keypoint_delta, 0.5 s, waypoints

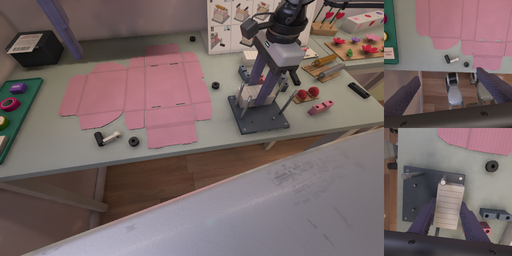R 188 347 347, 1 100 0, -16 0 99, 51. L -244 142 214, 0 100 0, 94 0 33, 128. Base. Head -19 57. Camera 387, 0 84 54, 100 0 0

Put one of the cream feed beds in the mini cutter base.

R500501500502500485497500515 L500500500 B500500500
